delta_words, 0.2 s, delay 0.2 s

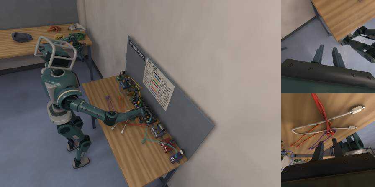R 31 1241 929, -57 78 26, -37 4 -93, 27. L -482 1060 1515, 27 96 -9, -28 -1 -96, 27. Base. Camera 1344, 9 70 71, 99 -13 0

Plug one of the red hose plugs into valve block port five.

R left 16 down 14 away 10 cw 5 tipleft 7 L right 0 tipaway 0 B500500500
